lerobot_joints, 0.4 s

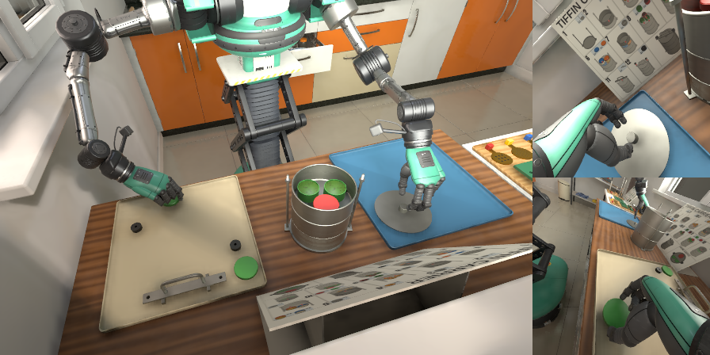R joints 71 86 -97 85 139 -55 -82, 376 -427 30, -16 12 -98, 55 84 2, 35, tips 15 12 125, 15 81 126, 6 44 72, -10 40 64, -22 39 58. L joints 48 18 -32 71 26 -63 13, 661 158 60, 1 0 -100, -98 18 -1, 35, tips 15 -22 124, 23 -72 125, 7 -72 126, -10 -40 66, -21 -39 59. Torso joints 255. Base. Camera 987 -325 624, -68 22 -70, 35 94 -5
{"right_j1.pos": 71.3, "right_j2.pos": 86.2, "right_j3.pos": -97.0, "right_j4.pos": 85.2, "right_j5.pos": 138.7, "right_j6.pos": -55.4, "right_j7.pos": -81.6, "right_grip.pos": 36, "right_thumb_x.pos": 15.2, "right_thumb_y.pos": 12.2, "right_thumb_z.pos": 124.5, "right_index_x.pos": 15.2, "right_index_y.pos": 80.7, "right_index_z.pos": 125.8, "right_middle_x.pos": 5.9, "right_middle_y.pos": 43.5, "right_middle_z.pos": 71.7, "right_ring_x.pos": -9.8, "right_ring_y.pos": 40.3, "right_ring_z.pos": 63.6, "right_little_x.pos": -21.7, "right_little_y.pos": 39.1, "right_little_z.pos": 57.8, "left_j1.pos": 48.1, "left_j2.pos": 18.4, "left_j3.pos": -31.8, "left_j4.pos": 70.5, "left_j5.pos": 26.3, "left_j6.pos": -63.4, "left_j7.pos": 12.8, "left_grip.pos": 37, "left_thumb_x.pos": 15.1, "left_thumb_y.pos": -21.8, "left_thumb_z.pos": 124.2, "left_index_x.pos": 23.4, "left_index_y.pos": -72.0, "left_index_z.pos": 125.5, "left_middle_x.pos": 6.6, "left_middle_y.pos": -72.2, "left_middle_z.pos": 125.5, "left_ring_x.pos": -9.6, "left_ring_y.pos": -40.1, "left_ring_z.pos": 65.8, "left_little_x.pos": -21.3, "left_little_y.pos": -38.9, "left_little_z.pos": 59.1, "t1.pos": 255.3, "forward.pos": 0.0, "left.pos": 0.0, "turn_left.pos": 0.0}

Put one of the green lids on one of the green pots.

{"right_j1.pos": 75.6, "right_j2.pos": 90.7, "right_j3.pos": -91.1, "right_j4.pos": 96.7, "right_j5.pos": 130.0, "right_j6.pos": -53.3, "right_j7.pos": -61.5, "right_grip.pos": 33, "right_thumb_x.pos": 15.4, "right_thumb_y.pos": 14.0, "right_thumb_z.pos": 124.4, "right_index_x.pos": 15.4, "right_index_y.pos": 79.6, "right_index_z.pos": 125.8, "right_middle_x.pos": 5.8, "right_middle_y.pos": 43.5, "right_middle_z.pos": 72.3, "right_ring_x.pos": -9.9, "right_ring_y.pos": 40.4, "right_ring_z.pos": 64.0, "right_little_x.pos": -21.5, "right_little_y.pos": 39.1, "right_little_z.pos": 57.7, "left_j1.pos": 48.1, "left_j2.pos": 18.4, "left_j3.pos": -31.8, "left_j4.pos": 70.4, "left_j5.pos": 26.3, "left_j6.pos": -63.4, "left_j7.pos": 12.8, "left_grip.pos": 37, "left_thumb_x.pos": 15.2, "left_thumb_y.pos": -21.6, "left_thumb_z.pos": 124.2, "left_index_x.pos": 23.4, "left_index_y.pos": -72.0, "left_index_z.pos": 125.4, "left_middle_x.pos": 6.6, "left_middle_y.pos": -72.2, "left_middle_z.pos": 125.5, "left_ring_x.pos": -9.7, "left_ring_y.pos": -40.1, "left_ring_z.pos": 65.9, "left_little_x.pos": -21.1, "left_little_y.pos": -38.9, "left_little_z.pos": 59.1, "t1.pos": 255.3, "forward.pos": 0.0, "left.pos": 0.1, "turn_left.pos": 0.0}
